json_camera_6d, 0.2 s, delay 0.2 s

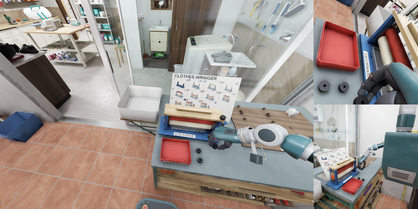R 289 201 540, 0 70 71, -80 -42 42, 17, tips 16 28 124, 24 62 125, 6 59 125, -10 43 56, -22 42 51. Base. Camera 634, 0 -70 -72
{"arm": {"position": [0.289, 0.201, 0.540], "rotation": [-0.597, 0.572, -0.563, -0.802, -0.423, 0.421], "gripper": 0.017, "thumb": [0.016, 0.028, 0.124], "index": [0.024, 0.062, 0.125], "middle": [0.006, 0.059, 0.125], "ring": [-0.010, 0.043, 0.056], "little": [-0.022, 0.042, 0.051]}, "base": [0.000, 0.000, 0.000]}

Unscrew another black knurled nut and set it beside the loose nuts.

{"arm": {"position": [0.289, 0.251, 0.593], "rotation": [-0.755, 0.473, -0.454, -0.656, -0.546, 0.522], "gripper": 0.002, "thumb": [0.017, 0.042, 0.120], "index": [0.023, 0.054, 0.123], "middle": [0.006, 0.057, 0.124], "ring": [-0.011, 0.042, 0.056], "little": [-0.022, 0.042, 0.051]}, "base": [0.000, 0.000, 0.000]}
